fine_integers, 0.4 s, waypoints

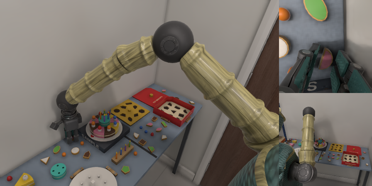R 843 68 26, 11 -4 -99, 94 -32 11, 31. Base. Camera 224 387 714, 51 -67 -53, -75 -65 10
84335,6794,2562,24739,17757,973,3135,0,0,0

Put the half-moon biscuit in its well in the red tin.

83751,7061,2416,25332,18190,192,3135,5,0,2
